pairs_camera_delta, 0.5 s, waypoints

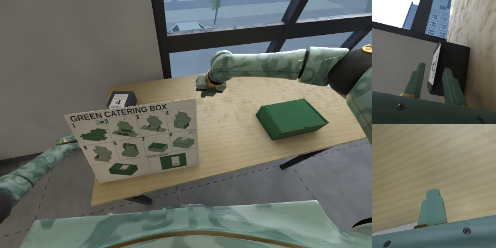R 82 -137 618, -18 22 96, 98 5 17, 0. L -381 -57 655, 54 -69 48, 0 57 82, 30. Base. Camera 1366, 0 -57 -82

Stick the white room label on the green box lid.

R: position x=+0 y=+0 z=+0 | L: position x=+12 y=-16 z=+11 rotation rx=+0.0 ry=+0.3 rz=+0.4 | base forward=+0 left=+0 turn_left=+0.0
